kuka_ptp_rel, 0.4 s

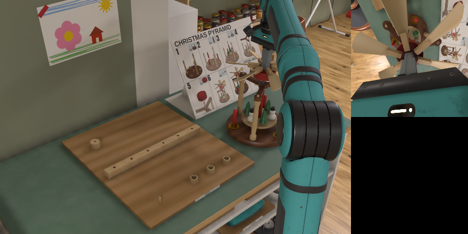R joints 62 6 78 0 96 48, 371 -576 254, 1 0 -100, 94 -34 1, 0. Camera -6 620 848, 43 -72 -55, -86 -52 0

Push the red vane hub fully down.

PTP_REL {A1 0.14, A2 0.16, A3 -0.14, A4 0.00, A5 -0.01, A6 -0.14}
